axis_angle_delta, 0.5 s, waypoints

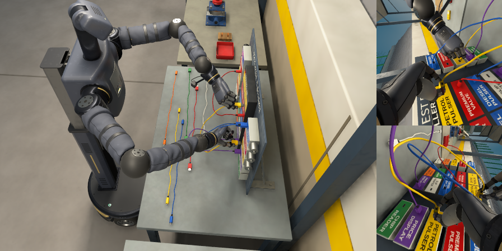R 640 -219 208, 82 -7 -57, 9 100 0, 5, tips 15 33 124, 15 62 125, 7 45 63, -10 43 56, -22 42 51. L 647 -110 341, 82 -7 -57, 9 100 -1, 6, tips 15 -33 124, 15 -61 125, 7 -45 63, -10 -43 56, -22 -41 51. Base. Camera 435 -960 1260, 0 62 -78, 100 -1 0

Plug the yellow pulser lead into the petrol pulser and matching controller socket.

right position: 0.7 -0.2 0.1; rotation: 0.85 0.02 0.53 1.6; gripper: 0.0; thumb: 0.2 1.4 -0.5; index: 0.2 -1.3 -0.4; middle: 0.0 0.0 0.0; ring: 0.0 0.0 0.0; little: 0.0 0.0 0.0
left position: 0.8 -0.1 0.1; rotation: 0.00 0.07 1.00 0.5; gripper: 0.0; thumb: 0.2 -1.5 -0.5; index: 0.3 1.3 -0.5; middle: 0.0 0.0 0.0; ring: 0.0 0.0 0.0; little: 0.1 0.1 0.0
base: 0.0 0.0 0.0
